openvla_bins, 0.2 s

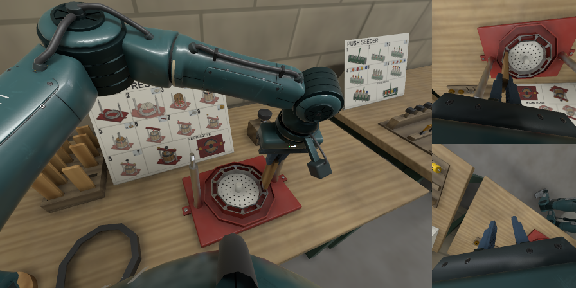R 526 -54 363, 0 73 68, -39 63 -68, 33. L 140 38 440, -2 52 86, -100 2 -3, 9. Base. Head 5 43. Camera 492, 0 -73 -68

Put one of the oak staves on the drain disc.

128 128 128 128 128 128 76 128 130 131 128 128 128 0 128 128 128 128 128
